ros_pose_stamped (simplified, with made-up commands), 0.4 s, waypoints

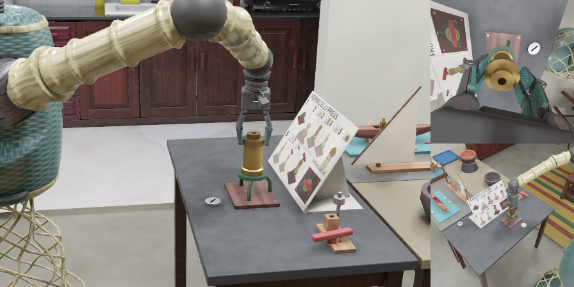R 726 -150 189, -1 0 -100, -94 35 0, 63. Camera 79 -1743 791, 30 89 -34, 95 -31 2
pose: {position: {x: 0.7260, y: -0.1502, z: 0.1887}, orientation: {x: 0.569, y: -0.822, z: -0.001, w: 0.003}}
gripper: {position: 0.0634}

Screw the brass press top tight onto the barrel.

pose: {position: {x: 0.7255, y: -0.1497, z: 0.1884}, orientation: {x: 0.548, y: -0.837, z: -0.001, w: 0.003}}
gripper: {position: 0.0766}
